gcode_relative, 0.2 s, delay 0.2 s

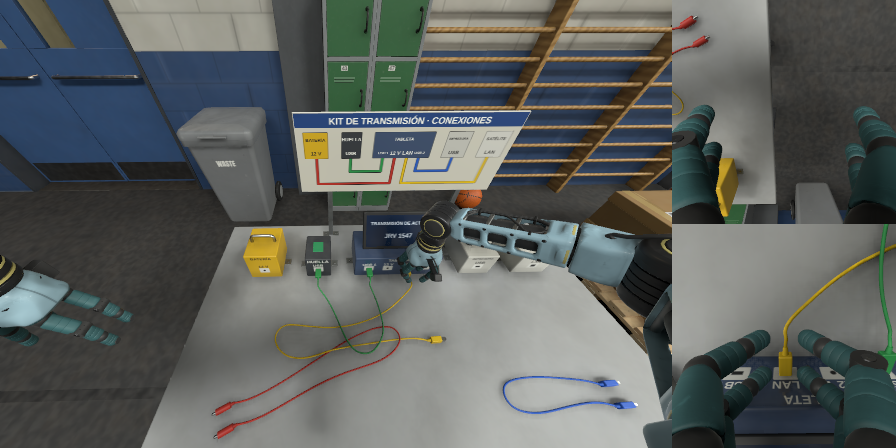R 498 -233 81, 3 1 -100, -2 100 1, 22, tips 19 -19 131, 19 19 131, -19 20 131, -19 -19 131. L 286 429 254, 0 0 -100, 0 100 0, 112, tips 19 66 131, 19 -66 131, -19 -66 131, -19 66 131. Base. Camera 135 0 640, 71 -1 -70, -1 -100 0

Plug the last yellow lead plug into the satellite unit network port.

T1 G91 G1 X-10.7 Y14.8 Z1.5 A1.5 B0.1 C-6.5 S13.2
T1 M100 (thumb) 0.0 3.9 0.0
T1 M100 (index) 0.0 -5.4 0.1
T1 M100 (middle) 0.0 -5.3 -0.1
T1 M100 (ring) 0.0 4.8 0.0
